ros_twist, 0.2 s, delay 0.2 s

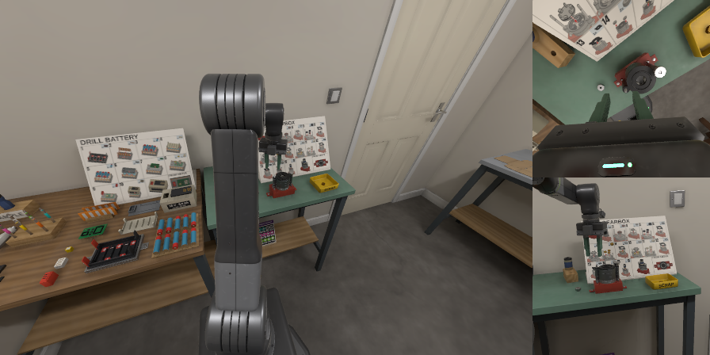R 546 -219 1004, 0 0 -100, -46 -89 0, 40. Base. Camera -84 -23 1427, 78 -21 -59, -26 -97 0

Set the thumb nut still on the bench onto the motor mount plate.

twist: {linear: {x: 0.008, y: 0.098, z: -0.057}, angular: {x: 0.00, y: 0.00, z: 2.06}}
gripper: {position: 0.040}
cmd_vel: {linear: {x: 0.000, y: 0.000}, angular: {z: 0.00}}
